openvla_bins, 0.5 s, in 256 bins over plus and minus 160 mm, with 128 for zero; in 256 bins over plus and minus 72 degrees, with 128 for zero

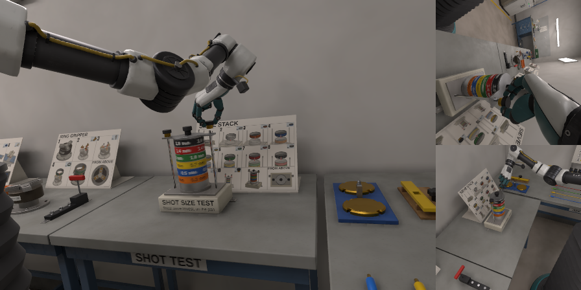R -28 -77 927, 2 73 68, -99 13 -11, 22, tips 15 28 124, 23 65 125, 5 65 125, -10 43 56, -22 41 51. Base. Camera 367, -11 -98 -17

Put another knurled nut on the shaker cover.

128 138 128 126 128 128 20 128 128 128 128 128 128 128 128 128 128 128 128 128 128 128 128 128 128
